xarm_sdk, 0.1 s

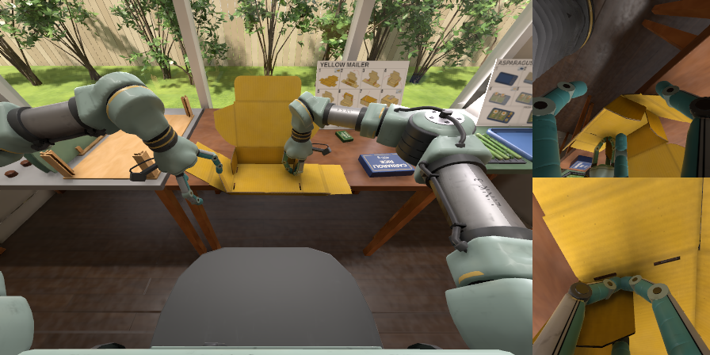R 578 -105 762, 2 1 -100, -68 73 0, 0, tips 0 -7 145, 5 2 146, -9 4 146. L 430 182 864, 15 -19 -97, 40 91 -12, 100, tips 0 58 147, 50 -29 147, -50 -29 147. Base. Head 0 46. Camera 100 1 1223, 69 0 -72, 0 -100 0
right.set_servo_cartesian([578.4, -104.6, 761.7, -179.8, 1.0, -136.8])
right.set_gripper_position(0)
right.move_thumb(0.0, -6.6, 145.4)
right.move_index(5.2, 2.3, 145.6)
right.move_middle(-8.6, 3.7, 145.9)
left.set_servo_cartesian([430.0, 182.2, 863.6, -173.2, 12.3, 157.7])
left.set_gripper_position(596)
left.move_thumb(0.0, 57.8, 146.6)
left.move_index(49.9, -28.8, 146.7)
left.move_middle(-50.1, -29.2, 146.6)
base.move(0.0, 0.0, 0.0)
head.move(0.0, 46.0)

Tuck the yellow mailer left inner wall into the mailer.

right.set_servo_cartesian([578.6, -106.2, 741.9, -179.9, 0.1, -136.5])
right.set_gripper_position(67)
right.move_thumb(0.0, 7.7, 137.2)
right.move_index(-14.0, -8.5, 131.9)
right.move_middle(14.6, -8.5, 132.0)
left.set_servo_cartesian([414.5, 234.0, 826.7, -169.2, 17.5, 160.3])
left.set_gripper_position(640)
left.move_thumb(0.0, 61.2, 146.5)
left.move_index(53.3, -30.8, 146.6)
left.move_middle(-53.1, -31.2, 146.6)
base.move(-0.1, 0.0, 0.0)
